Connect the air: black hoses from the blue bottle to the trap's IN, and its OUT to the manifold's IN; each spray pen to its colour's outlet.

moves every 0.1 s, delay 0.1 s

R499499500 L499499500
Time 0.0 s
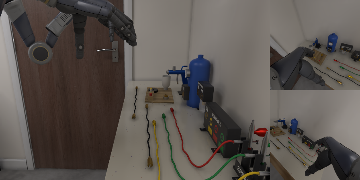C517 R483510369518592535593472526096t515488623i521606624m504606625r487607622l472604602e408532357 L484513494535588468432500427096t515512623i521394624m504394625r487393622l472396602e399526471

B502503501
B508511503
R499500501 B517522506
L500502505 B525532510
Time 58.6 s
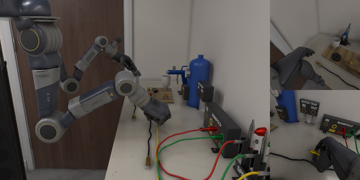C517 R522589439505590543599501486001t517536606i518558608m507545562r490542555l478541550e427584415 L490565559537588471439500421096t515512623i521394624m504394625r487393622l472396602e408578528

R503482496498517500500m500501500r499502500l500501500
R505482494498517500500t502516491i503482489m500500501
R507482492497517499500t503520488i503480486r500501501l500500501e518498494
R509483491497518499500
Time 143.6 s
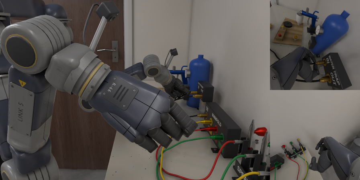C517 R516539327553571547566500425016t517525606i517569607m506543574r490540566l479540559e445574342 L559571467581557483502469405000t518465606i519444609m506457574r490460566l479461559e453575462

Lt501494496i502508495m500500499r500500499
Lt502482488i504519487m500500497r500500497l501499498
Lt504473479i506526477
Lt505471477i507528475m500500497r500500497l501500497
Lt505470476m500500497r500500497l500500497
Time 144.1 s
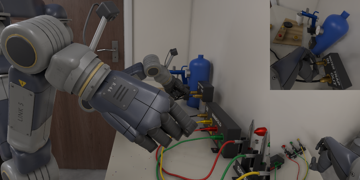C517 R516539327553571547566500425016t517525606i517569607m506543574r490540566l479540559e445574342 L559571467580557483502469405000t517463606i519446608m506457572r490460564l479461558e453575462

Lm500500497
Lt506471475i508529473m500500497r500500497l500500498
Lt506470475m500500497l501499498
Li508530473m500500497r500499497l501499498
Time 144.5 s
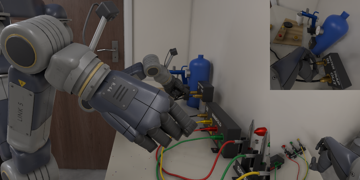C517 R516539327553571547566500425016t517525606i517569607m506543574r490540566l479540559e445574342 L559571467581557483502469405000t517462606i519445609m507457569r490460561l479461555e453575462

hold
Lm500500497r500499498l500499498
hold
hold
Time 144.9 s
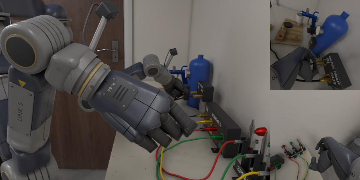C517 R516539327553571547566500425016t517525606i517569607m506543574r490540566l479540559e445574342 L559571467581557483502469405000t517461607i518444609m507457564r490459557l479459552e453575462

L501499500t506471474i508531472m500498499r499499499l499499499
L502498500
L504497500
L505497500r500499499
L506497500
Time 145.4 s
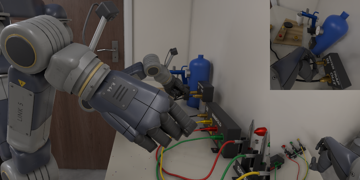C517 R516539327553570547566500425016t517525606i517569607m506543574r490540566l479540559e445574342 L559571467580557483502469405000t517461606i518444609m507455563r490458556l477458551e453575461

hold
hold
L507499498
L509499498
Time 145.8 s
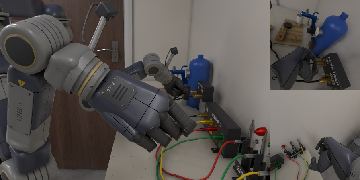C517 R515539327553570547566500425016t517525606i517569607m506543574r490540566l479540559e445574342 L559570467580557484503469405000t516460606i518443609m507455563r490457556l477458551e454575461

L510499498
Lt507473477l501500500
hold
hold
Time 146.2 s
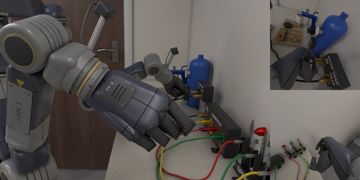C517 R515539327553570547566500425016t517525606i517569607m506543574r490540566l479540559e445574342 L560570467580557484503469405000t516459605i518442608m507455563r490457556l478458551e454574461

hold
L511498497
L513497496
hold
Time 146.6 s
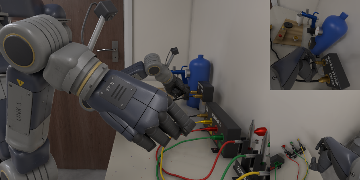C517 R515539327553570547566500425016t517525606i517569607m506543574r490540566l479540559e445574342 L560570467580557484503469405000t515459604i518441608m507455563r490457556l478458551e455574461

hold
hold
L512498495
L512498494
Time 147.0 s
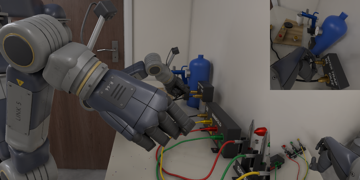C517 R515539327553570547566500425016t517525606i517569607m506543574r490540566l479540559e445574342 L560570467580557484504469405000t514458604i518440608m507455563r490457556l478458551e455574461

L514498494
L516498494
Lt508476480
hold
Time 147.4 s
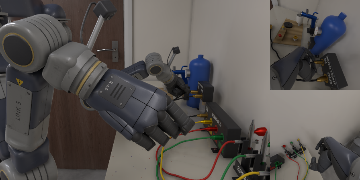C517 R515538327553570547566500425016t517525606i517569607m506543574r490540566l479540559e445574342 L561570467580557485504469405000t513457603i518438607m507455563r490457556l478458551e456573460

hold
L515500494
L517501493
hold
hold
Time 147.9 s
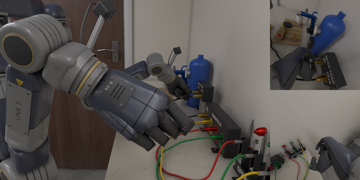C517 R515538327553570547566500425016t517525606i517569607m506543574r490540566l479540559e445574342 L562570466580557485505469405000t513456603i518438607m507455563r490457556l478458551e457573460

hold
L504500498
L497501501
L496501502
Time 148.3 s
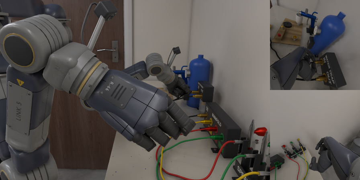C517 R515539327553570547566500425016t517525606i517569607m506543574r490540566l479540559e445574342 L561570466581557485504469405000t514456604i518438608m507455563r490457556l478458551e456573460

L497500501
hold
hold
Lt507477479i508534474r500499500
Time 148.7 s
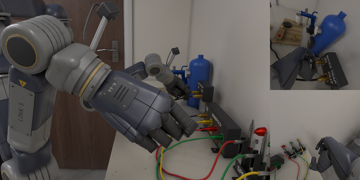C517 R516539327553571547566500425016t517525606i517569607m506543574r490540566l479540559e445574342 L561570466581557483502469405000t515457605i518440609m507455563r490457556l478458551e455574461

Lt506480483i507531478m500500499r500499499l500500499
Lt506483486i506528482m500499497r500499498l500499498
Lt505487490i505525486
Lt505489491i505521487m500500499r499500500l501500500
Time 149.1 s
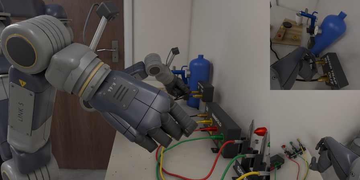C517 R516539327553571547566500425016t517525606i517569607m506543574r490540566l479540559e445574342 L560570467580557483502469405000t515459606i518442609m507454561r490456554l478457549e454574461

Lt503498496i502507494m500501505r500501504l501502503
L500498500500500500500t502509500i500492497m500501509r500503508l501503508
L498496500t501514501i499487498m500501508r500503510
L495492500t500515503i498486500m500500506r500502508
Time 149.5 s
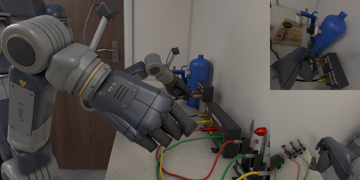C517 R516539327553571547566500425016t517525606i517569607m506543574r490540566l479540559e445574342 L560570467580557483502469405002t517465605i519441607m507455567r490459560l478460555e454574461

L491488501t500507501i499493501m500500505r500500506l500500502
L486484503501502500500t500502499m500501505r500500502l500500502
L480480506502505500500
L473479510503508500500
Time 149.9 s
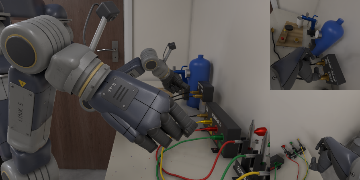C517 R516539327553571547566500425016t517525606i517569607m506543574r490540566l479540559e445574342 L556564467580557482500470405017t517476607i517430608m507456574r490460567l478460558e454574461

L468480513505511500500
L465481515506514500500l501501501
L463482517507516500500
L462483518507517500500
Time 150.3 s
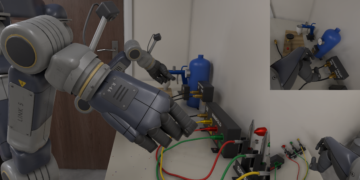C517 R516539327553571547566500425016t517525606i517569607m506543574r490540566l479540559e445574342 L542556472576559472483477404017t517476606i517431608m507457574r490460567l479461559e447578464

L461483518507517501500
L461483518508517501500
L462483517508517500500
L463483517508518500500
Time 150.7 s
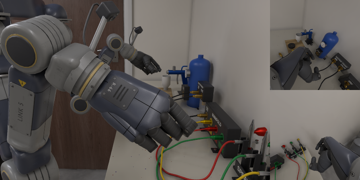C517 R516539327553571547566500425016t517525606i517569607m506543574r490540566l479540559e445574342 L527549478568563462462486409017t517476606i517431608m507457574r490460567l479461560e440581469

L462483518507518500500
L465484516507516500500
L469486514506514501500
L476489511505511501500
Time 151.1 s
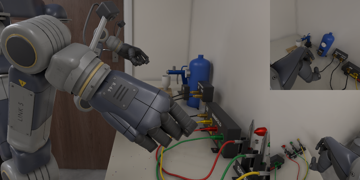C517 R516539327553571547566500425016t517525606i517569607m506543574r490540566l479540559e445574342 L510542485557568453440496420017t517476606i517431608m507457574r490460567l479461560e442580473

L483492507504508500500
L490495504502505500500
hold
hold
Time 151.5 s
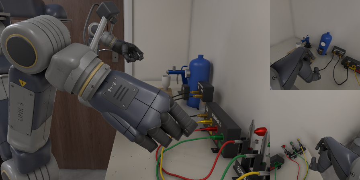C517 R516539327553571547566500425016t517525606i517569607m506543574r490540566l479540559e445574342 L502539488551571451430500429017t517476606i517431608m507457574r490460567l479461560e447578478

hold
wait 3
L499499500
hold
hold
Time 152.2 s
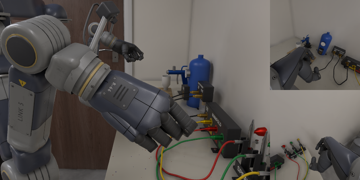C517 R516539327553571547566500425016t517525606i517569607m506543574r490540566l479540559e445574342 L502539488550571450430500429017t517476606i517431608m507457574r490460567l479461560e448578478

hold
B501503504
B502512514
B505524530
B507536545
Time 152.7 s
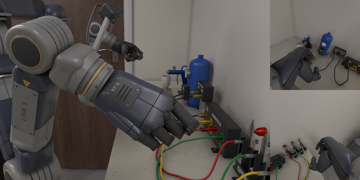C517 R518539330552570548568500426016t517525606i517569607m506543574r490540566l479540559e447574345 L501538491551571452431500427017t517476606i517431608m507457574r490460567l479461560e447578481

B508546557
B509553564
B510556569
B509556570
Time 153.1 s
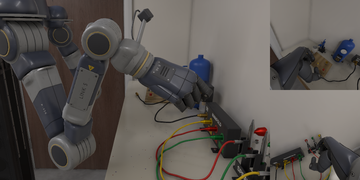C517 R534539371543571556579500438016t517525606i517569607m506543574r490540566l479540559e461574373 L492539527558571460444500417017t517476606i517431608m507457574r490460567l479461560e440578507

L499499498 B508553566
B508547559
B507538548
B505528535
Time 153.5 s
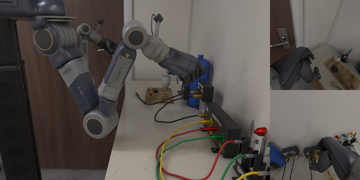C517 R544539423532571563589500455016t517525606i517569607m506543574r490540566l479540559e473574409 L471539567565571473462500408017t517476606i517431608m507457574r490460567l479461560e425578537

B503516520
hold
hold
hold
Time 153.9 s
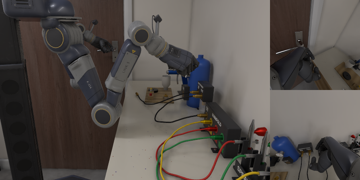C517 R545539442527571565592500462016t517525606i517569607m506543574r490540566l479540559e475574423 L462539580567571477468500405017t517476606i517431608m507457574r490460567l479461560e418578546

hold
hold
hold
hold
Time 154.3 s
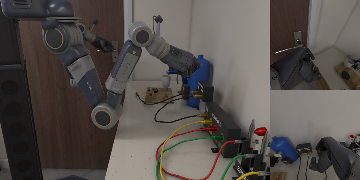C517 R545539440527571565592500462016t517525606i517569607m506543574r490540566l479540559e475574422 L463539579567571477468500405017t517476606i517431608m507457574r490460567l479461560e418578546

hold
R497502504499499500500
R494505511498497500500
R489510520497494500500
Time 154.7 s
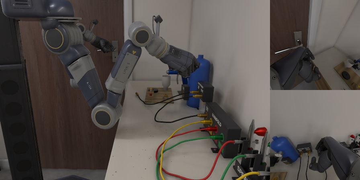C517 R545539441527571565593500462016t517525606i517569607m506543574r490540566l479540559e474574423 L463539579567571477468500405017t517476606i517431608m507457574r490460567l479461560e418578546

R485514528496492500500
R482518536495489499500
R480521541495488499500
R479522543494488500500
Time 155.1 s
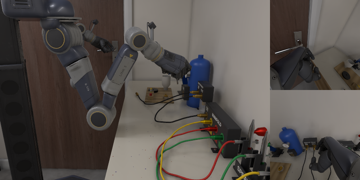C517 R540544450521574564596498471016t517525606i517569607m506543574r490540566l479540559e468578426 L463539579567571477468500405017t517476606i517431608m507457574r490460567l479461560e418578546

R478521544494487500500
R479521544494487500500
R479521544494487500500
R478522544494487499500
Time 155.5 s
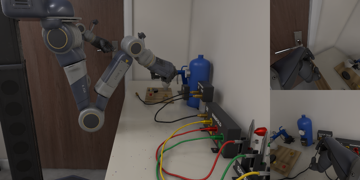C517 R529556472508580559600496493016t517525606i517569607m506543574r490540566l479540559e458581430 L463539579567571477468500405017t517476606i517431608m507457574r490460567l479461560e418578546

R478522544494487499500
R478521544494487500500
R479521544494487500500
R479522543494488500500
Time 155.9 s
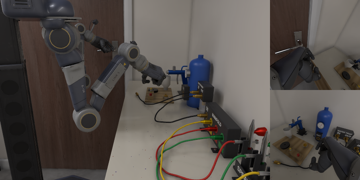C517 R519565491497586551599495513016t517525606i517569607m506543574r490540566l479540559e453582431 L463539579567571477468500405017t517476606i517431608m507457574r490460567l479461560e418578546

R479523543494488500500
R479523543494487499500
R480523541494487499500
R482521536495489500500
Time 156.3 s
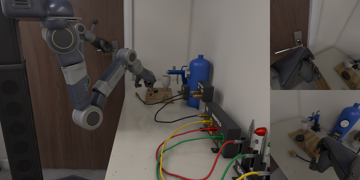C517 R510576510489590541595497532016t517525606i517569607m506543574r490540566l479540559e454582433 L463539579567571477468500405017t517476606i517431608m507457574r490460567l479461560e418578546

R485518530496491500500
R489512522497494499500e511497504
R493507513498496500500
R497503505
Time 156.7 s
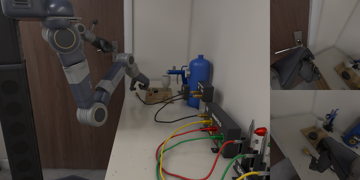C517 R503584524484593533589500545016t517525606i517569607m506543574r490540566l479540559e459581436 L463539579567571477468500405017t517476606i517431608m507457574r490460567l479461560e418578546

R498501501
hold
hold
hold
